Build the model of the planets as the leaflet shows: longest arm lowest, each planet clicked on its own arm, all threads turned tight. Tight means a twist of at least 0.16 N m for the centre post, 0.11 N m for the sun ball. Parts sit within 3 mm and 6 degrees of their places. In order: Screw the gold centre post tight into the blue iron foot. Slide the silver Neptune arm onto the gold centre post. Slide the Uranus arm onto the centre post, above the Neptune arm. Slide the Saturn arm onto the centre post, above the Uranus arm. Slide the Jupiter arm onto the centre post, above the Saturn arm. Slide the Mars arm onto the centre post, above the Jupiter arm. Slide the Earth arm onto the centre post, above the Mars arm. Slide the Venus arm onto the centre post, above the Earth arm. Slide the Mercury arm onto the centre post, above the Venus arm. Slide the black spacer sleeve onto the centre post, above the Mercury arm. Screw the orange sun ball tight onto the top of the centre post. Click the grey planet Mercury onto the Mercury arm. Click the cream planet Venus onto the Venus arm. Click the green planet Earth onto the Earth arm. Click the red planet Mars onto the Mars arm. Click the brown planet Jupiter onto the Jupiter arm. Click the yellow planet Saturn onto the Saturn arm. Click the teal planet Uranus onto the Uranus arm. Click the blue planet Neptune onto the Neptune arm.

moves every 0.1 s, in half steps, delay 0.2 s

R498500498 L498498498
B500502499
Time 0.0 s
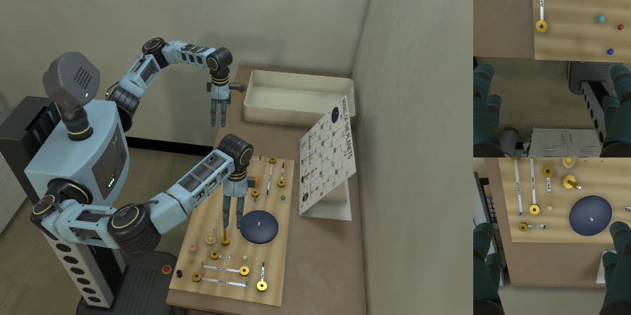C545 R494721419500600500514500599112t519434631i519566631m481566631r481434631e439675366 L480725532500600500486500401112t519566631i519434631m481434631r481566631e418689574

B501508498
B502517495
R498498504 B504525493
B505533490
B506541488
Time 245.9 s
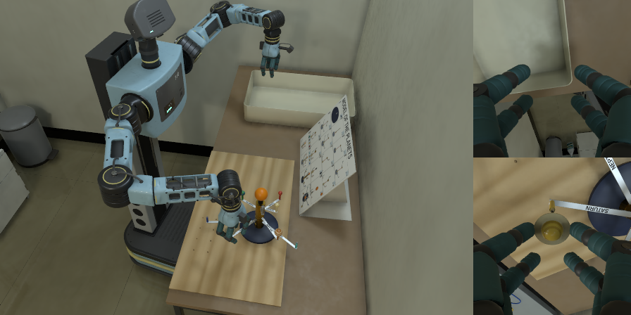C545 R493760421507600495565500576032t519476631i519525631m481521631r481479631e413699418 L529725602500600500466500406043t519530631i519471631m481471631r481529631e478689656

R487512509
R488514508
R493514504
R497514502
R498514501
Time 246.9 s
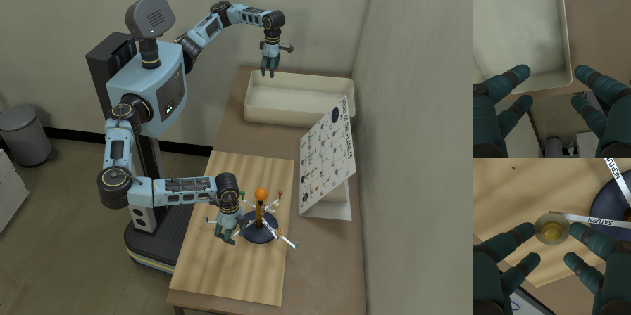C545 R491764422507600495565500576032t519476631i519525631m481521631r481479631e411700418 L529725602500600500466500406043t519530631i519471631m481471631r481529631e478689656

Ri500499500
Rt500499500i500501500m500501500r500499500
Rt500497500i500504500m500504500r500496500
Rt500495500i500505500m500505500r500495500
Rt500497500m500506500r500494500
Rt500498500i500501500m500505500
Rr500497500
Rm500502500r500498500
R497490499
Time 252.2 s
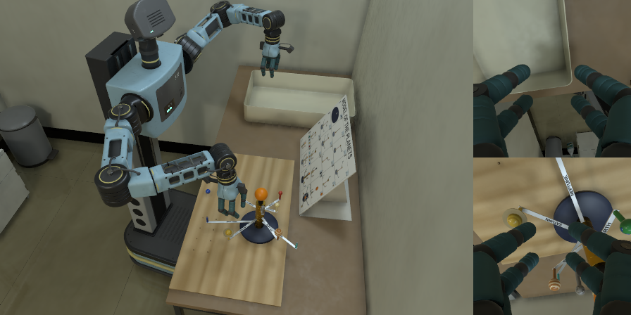C545 R493749441517598493537500593031t519476631i519524631m481523631r481477631e412698418 L529725602500600500466500406043t519530631i519471631m481471631r481529631e478688656

R491542636502424470500
R481574622507428464500
R474592609510430462500
R472602598515436461500
R472606591518438462500
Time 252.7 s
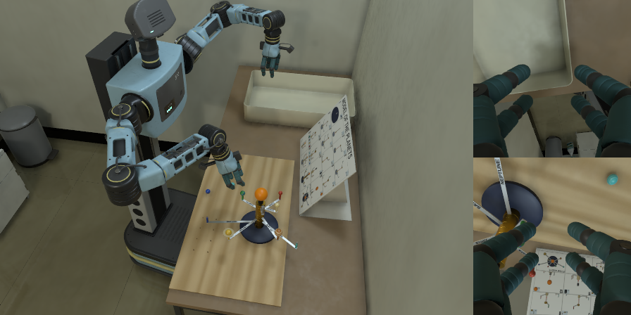C545 R494752471536593505483501599030t519477631i519523631m481523631r481477631e416699419 L529725603500600500466500406043t519530631i519471631m481471631r481529631e478689656

R474598580520446465500
R477588566519454471500
R484568547515468480500
R490550531511480488500
R497528517506490494500
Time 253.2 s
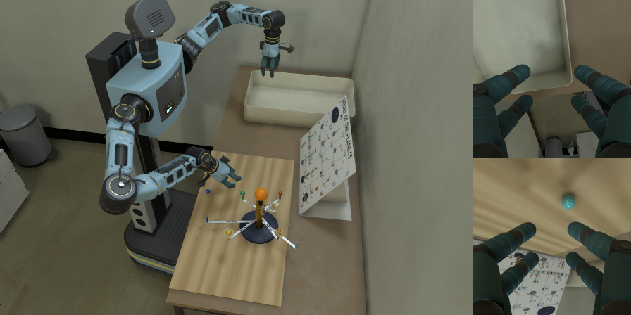C545 R489773491551579534443501582030t519477631i519523631m481523631r481477631e410709419 L529725602500600500466500406043t519530631i519471631m481471631r481529631e478689656

R498514508
R498504501502498499500
hold
hold
R501504502
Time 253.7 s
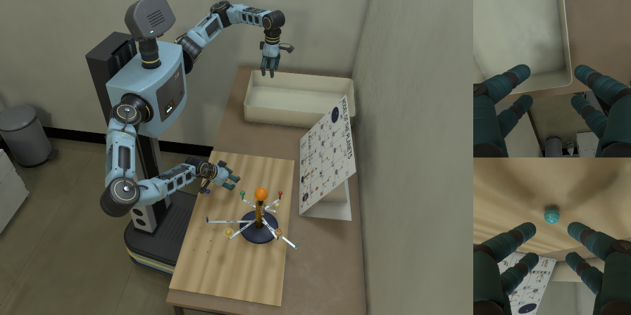C545 R488779496551574543436500577030t519477631i519523631m481523631r481477631e411713419 L529725602500600500466500406043t519530631i519471631m481471631r481529631e478689656

R506510506
R512518511
R514524514e532512508
R513524513
R508518509499500498500
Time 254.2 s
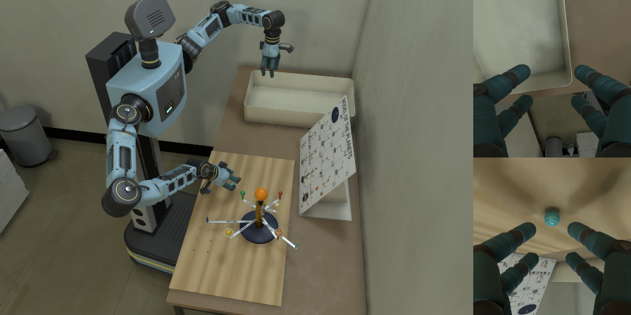C545 R489781496551574543436500576030t519477631i519523631m481523631r481477631e413714420 L529725602500600500466500406043t519530631i519471631m481471631r481529631e478689656

hold
R499504503
hold
hold
hold
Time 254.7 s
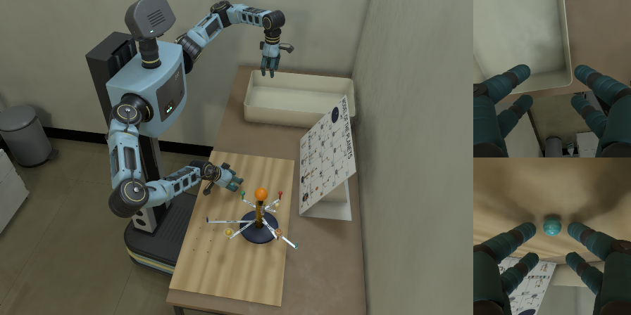C545 R492784498552574543436500576030t519477631i519523631m481523631r481477631e416716421 L529725602500600500466500406043t519530631i519471631m481471631r481529631e478688656

Rt500506500i500494500m500494500r500505500
Rt500512500i500488500m500488500r500511500
Rt500512500i500488500r500511500
Rt500502499i500496499m500496499r500504499
Rt500502498i500495497m500497498r500503498
R499500498i500495497
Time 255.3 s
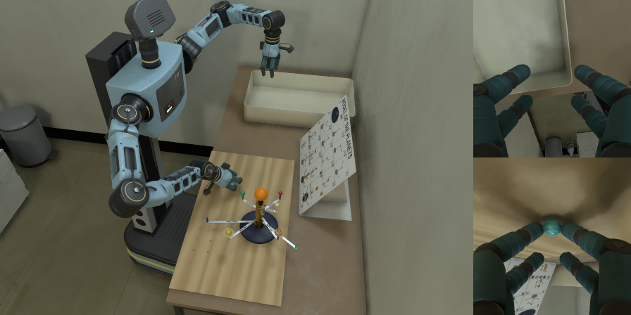C545 R492785498552574543436500577015t519485632i519516632m481514631r481485631e417716421 L529725602500600500466500406043t519530631i519471631m481471631r481529631e478688656

R499498498t500506499i500493498m500496499r500504499
R497492499
R499482498
R505470497500502500500t500504499i500493498
R518458490498504501500
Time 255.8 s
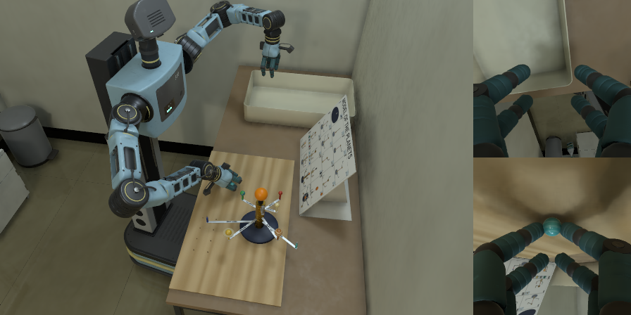C545 R492784498552574543436500577014t519485631i519516631m481510629r481489629e416716421 L529725602500600500466500406043t519530631i519471631m481471631r481529631e478688656

R540444478498506504500
R562430463496510505500
R582420450496514505500
R592416443496516505500
R597412437496518505500
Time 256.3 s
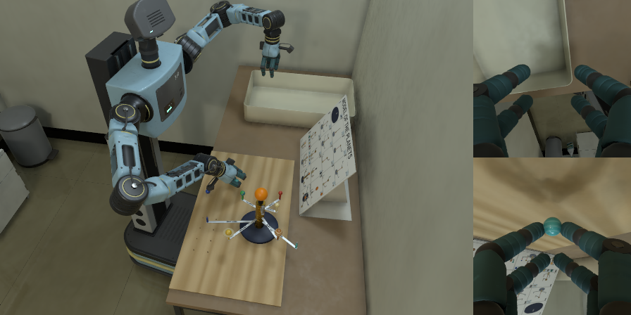C545 R498775495552576540438500579014t519486631i519516631m481509629r481490629e418711420 L529725602500600500466500406043t519530631i519471631m481471631r481529631e478688656

R597414432496518505500
R594414425496520505500
R592418419498520504500e539464512
R588422412498522501500
R584430403499522498500
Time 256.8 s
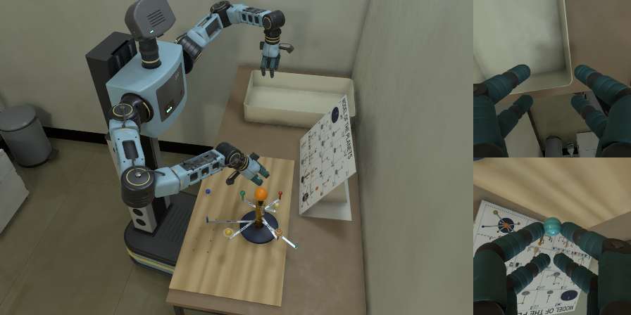C545 R518757481553579531449500586014t519486631i519516631m481509629r481490629e426703421 L529725602500600500466500406043t519530631i519471631m481471631r481529631e478689656

R576446391501522497500
R568466379501522497500
R560494370501522494500
R550520367500520493500
R542546368501518490500
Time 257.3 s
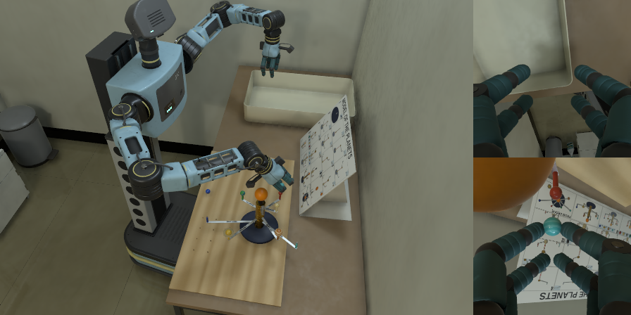C545 R537743459556579523463499593014t519486631i519516631m481509629r481490629e432698424 L529725602500600500466500406043t519530631i519471631m481471631r481529631e478689656

R533564374501516490500e516532509
R525574387499516491500
R518576406498514494500
R511564434
R504548459498506497500
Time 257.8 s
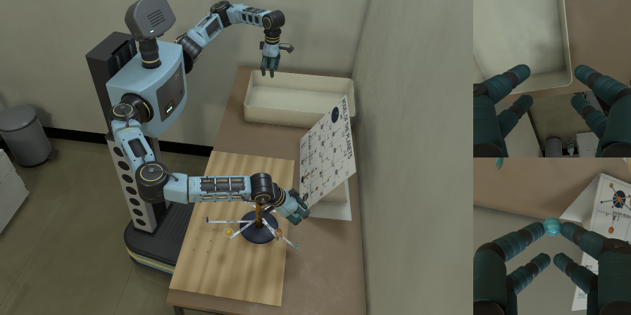C545 R547752432563576518474499597014t519486631i519516631m481509629r481490629e435704426 L529725602500600500466500406043t519530631i519471631m481471631r481529631e477688656

R499528481
R497514492
hold
hold
hold
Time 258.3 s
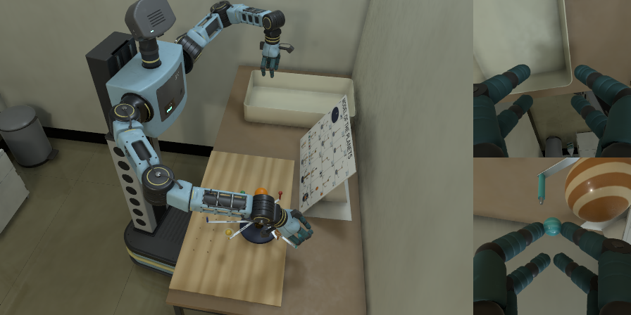C545 R549761423565575514478500598014t519486631i519516631m481509629r481490629e438709427 L529725602500600500466500406043t519530631i519471631m481471631r481529631e477688656

hold
R495498496
R491498494
R490500492
R489502491
R489502491
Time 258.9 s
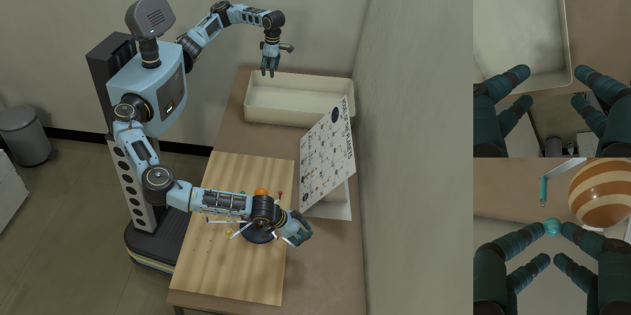C545 R548762422565575514479500598014t519486631i519516631m481509629r481490629e437709427 L529725602500600500466500406043t519530631i519471631m481471631r481529631e477688656

R489500491
R490500492
R490504492
R492508496
R495510496
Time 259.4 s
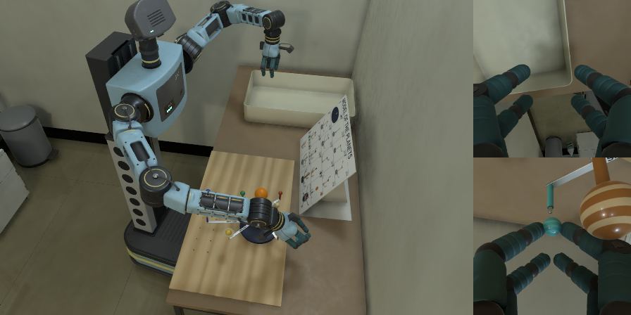C545 R546762420565575514479500598014t519486631i519516631m481509629r481490629e436709426 L529725602500600500466500406043t519530631i519471631m481471631r481529631e477688656

R497512499
R497512499
R498512501
R499512498
R500514500
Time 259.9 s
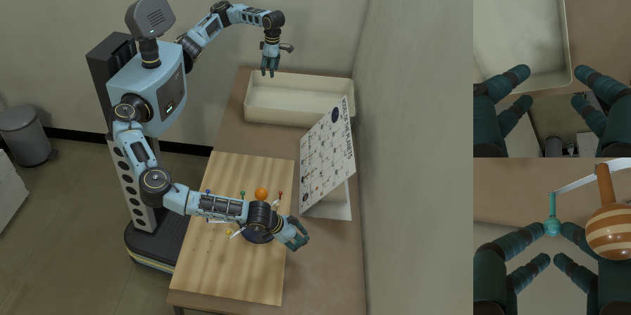C545 R546765419565575514479500598014t519486631i519516631m481509629r481490629e436710427 L529725602500600500466500406043t519530631i519471631m481471631r481529631e478688656

R500514500
R498514501
R497512499
hold
R497498499
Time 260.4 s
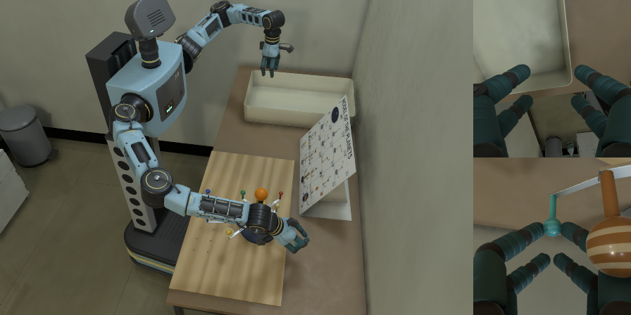C545 R546767419565575514479500598014t518485631i519516631m481509629r481490629e436712427 L529725602500600500466500406043t519530631i519471631m481471631r481529631e478688656

hold
hold
hold
hold
hold
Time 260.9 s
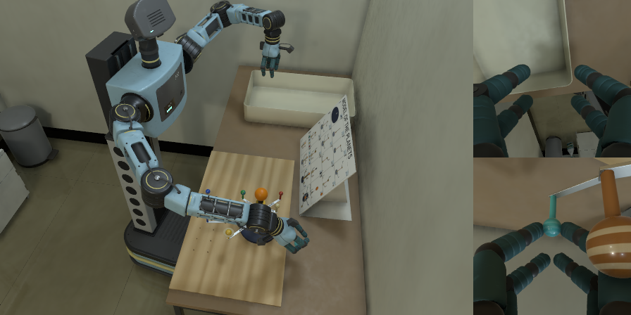C545 R546767419565575514479500598014t518485631i519515631m481509629r481490629e436712427 L529725602500600500466500406043t519530631i519471631m481471631r481529631e478688656

Rt500504499i500495499
Rt500501500i500498500
Rt500499500i500501500m500501500r500499500
Rt500497500i500503500m500503500r500497500
Rt500495499i500505499m500506500r500494500
Rt500492499i500508499m500511501r500490501
Rt500494500m500510502r500491502
Rt500497500i500504500m500508501r500493501
R496496501i500500501m500505501r500495501
